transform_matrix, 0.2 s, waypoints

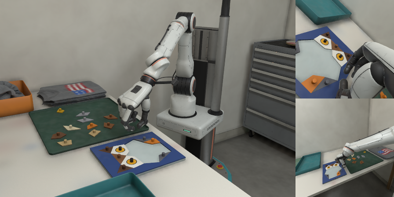R 638 108 54, 5 -1 -100, 99 -15 5, 5, tips 24 47 154, 25 87 157, 9 60 103, -14 55 91, -30 54 82. Base. Camera 1448 772 575, -75 -56 -35, -60 80 1
matrix: 0.148 0.988 0.050 0.638 0.989 -0.148 -0.007 0.108 0.000 0.050 -0.999 0.054; gripper: 0.005; thumb: 0.024 0.047 0.154; index: 0.025 0.087 0.157; middle: 0.009 0.060 0.103; ring: -0.014 0.055 0.091; little: -0.030 0.054 0.082
base: 0.000 0.000 0.000

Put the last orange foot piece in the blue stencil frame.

matrix: 0.327 0.944 0.054 0.660 0.945 -0.326 -0.018 0.000 0.000 0.057 -0.998 0.054; index: 0.025 0.085 0.157; middle: 0.009 0.062 0.105; ring: -0.014 0.056 0.093; little: -0.030 0.055 0.084
